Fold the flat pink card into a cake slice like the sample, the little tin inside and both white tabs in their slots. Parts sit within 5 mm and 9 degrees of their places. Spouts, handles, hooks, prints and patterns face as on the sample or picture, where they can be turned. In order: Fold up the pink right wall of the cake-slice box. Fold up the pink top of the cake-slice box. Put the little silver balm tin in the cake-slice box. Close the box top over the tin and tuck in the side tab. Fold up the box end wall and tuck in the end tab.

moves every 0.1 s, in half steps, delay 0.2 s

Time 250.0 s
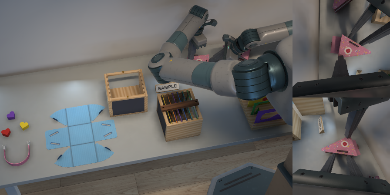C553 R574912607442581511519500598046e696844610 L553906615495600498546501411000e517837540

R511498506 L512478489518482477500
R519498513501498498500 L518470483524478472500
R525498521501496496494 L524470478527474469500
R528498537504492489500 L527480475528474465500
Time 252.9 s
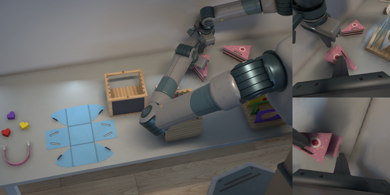C553 R567917636498599515466486593000e647819614 L565904606537578550580500440000e509857494

R503504491 L503510499
R504500489
R505500485 L504512499
R504498487
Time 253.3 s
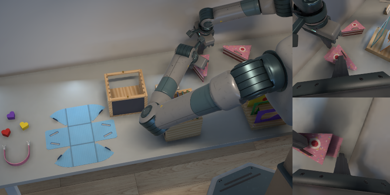C553 R567918635499599515466486593000e646819614 L565904606537578550580500440000e509857494

hold
hold
hold
hold
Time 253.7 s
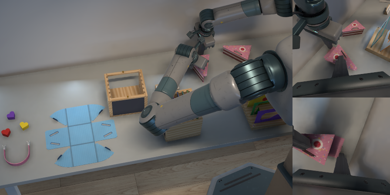C553 R568918634499599515466485593000e647819614 L565904606537578550580500440000e509857494

R502496494498500506500
R502496494496498511500
R502496494491496520500
R502496494489496528500
R503494492487502532500
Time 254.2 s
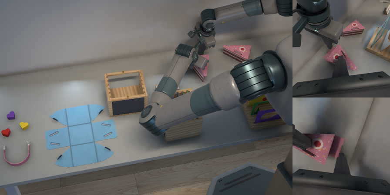C553 R568918634494599514466485593000e650820615 L565904606537578550580500440000e509857494

R505494491487508532500
R505492491489518528500
R505492491490526524500
R505492491491534520500
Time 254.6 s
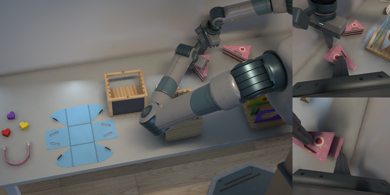C553 R568917634478597509471485595000e662822618 L566904606537578550580500440000e509857494

R505490491489536520500
R504486493486536516500
R504484493484532516500
R504478487484524511500
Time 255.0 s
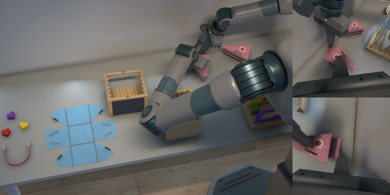C553 R568916634470595510488486598000e668824619 L566904606537578550580500440000e509857494

R504474480484516510500
R505474472482508509500
R507476465483502507500
R506482462483500507500
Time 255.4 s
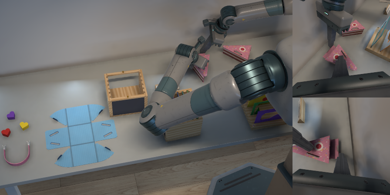C553 R569912632465593506502495600000e674825620 L566904606537578550580500440000e509857494

R507488460485498506500
R506494468
R505496478493500502500
hold
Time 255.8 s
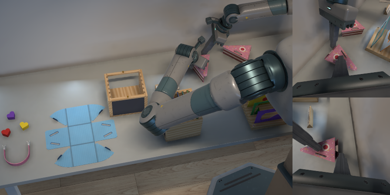C553 R570910627462592499502502600000e677826620 L566904606537578550580500440000e509857494

hold
hold
R501498498
R501496503
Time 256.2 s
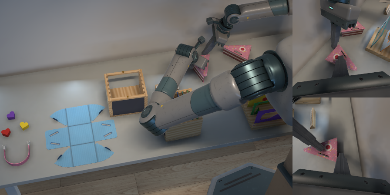C553 R570910625461592497502504600000e678826620 L566904606537578550580500440000e509857494

R504488508 L503508499
R511478512 L503504499
R520462515 L501496498
R531448514500500500511 L499484496497500501510
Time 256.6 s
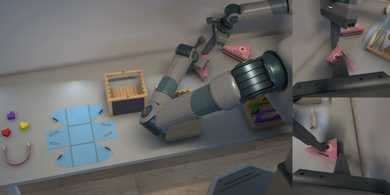C553 R570909626461592497502504600000e678826620 L566904606537578550580500440000e509857494

R544430506 L490464491497500501509
R554416497499500502527 L480442485500500500519
R565408481e568448523 L460424474
R569406470500500500519 L446414465500500500540
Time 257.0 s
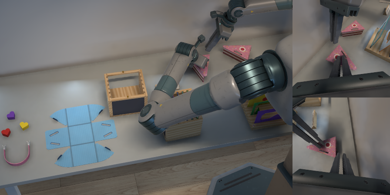C553 R576900628461592497502504600033e685821623 L564900605537579549580500440010e507855494

R569410464 L435410460500500500522
R563422464500498500508 L433416459500500500510
R550438470 L445434463
R537458478 L461452472
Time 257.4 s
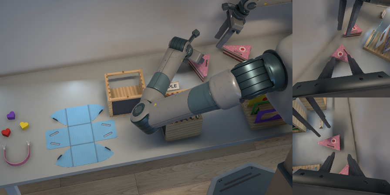C553 R586886623461592497502504600060e697813626 L555887600537579549580500440060e499847489

R523474487498500499500 L478470482
R513486492 L488482492
L495492496
hold
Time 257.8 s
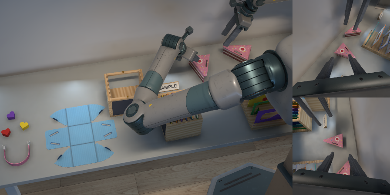C553 R590880621461592497502504600060e701810626 L550881596537579549580500440060e495842485

hold
hold
hold
hold
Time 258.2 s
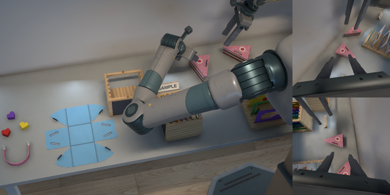C553 R591880620461592497502505600060e702810626 L549881596537579549580500440060e494841485

hold
hold
hold
hold
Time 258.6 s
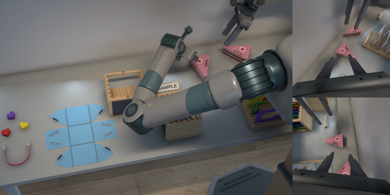C553 R591880620461592497502505600060e702810626 L549881596537579549580500440060e494841485

hold
hold
hold
hold
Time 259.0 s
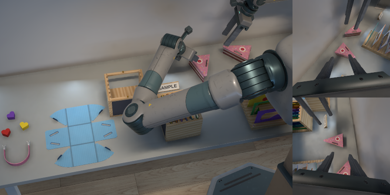C553 R591880620461592497502505600060e702810626 L549881596537579549580500440060e494841485

done
